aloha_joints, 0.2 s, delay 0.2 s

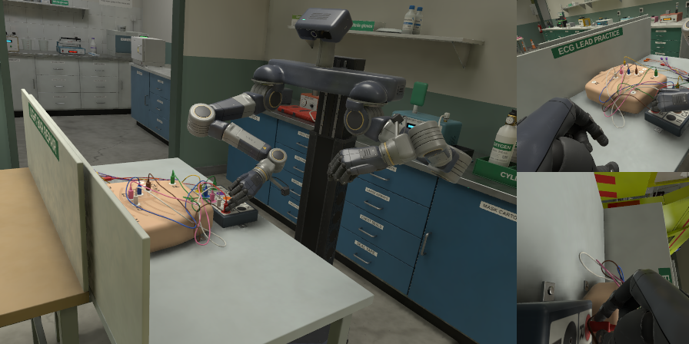R joints 7 73 -120 109 3 -100 69, 443 -22 59, 57 -47 -68, 76 61 22, 0, tips 7 38 123, 16 57 126, 7 45 62, -10 43 55, -22 42 51. L joints 83 78 -67 84 128 -88 -28, 415 325 259, -18 -50 -85, -75 63 -21, 11, tips 15 -28 125, 15 -65 126, 7 -43 74, -10 -41 66, -21 -39 60. Torso joints 542. Base. Camera 1310 772 590, -74 -59 -33, -65 76 10
[1.450, 1.367, -1.176, 1.458, 2.230, -1.539, -0.490, 0.11, 0.015, -0.028, 0.125, 0.015, -0.065, 0.126, 0.007, -0.043, 0.074, -0.010, -0.041, 0.066, -0.021, -0.039, 0.060, 0.121, 1.274, -2.098, 1.901, 0.058, -1.747, 1.198, 0.00, 0.007, 0.038, 0.123, 0.016, 0.057, 0.126, 0.007, 0.045, 0.062, -0.010, 0.043, 0.055, -0.022, 0.042, 0.051, 0.542, 0.000, 0.000, 0.000]

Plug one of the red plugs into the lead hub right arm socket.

[1.446, 1.369, -1.176, 1.455, 2.231, -1.538, -0.488, 0.12, 0.015, -0.029, 0.125, 0.015, -0.065, 0.126, 0.007, -0.043, 0.074, -0.010, -0.041, 0.066, -0.022, -0.039, 0.060, 0.127, 1.261, -2.118, 1.884, 0.054, -1.729, 1.207, 0.00, 0.018, 0.068, 0.110, 0.023, 0.022, 0.108, 0.007, 0.045, 0.063, -0.010, 0.044, 0.055, -0.021, 0.042, 0.052, 0.542, 0.000, 0.000, 0.000]
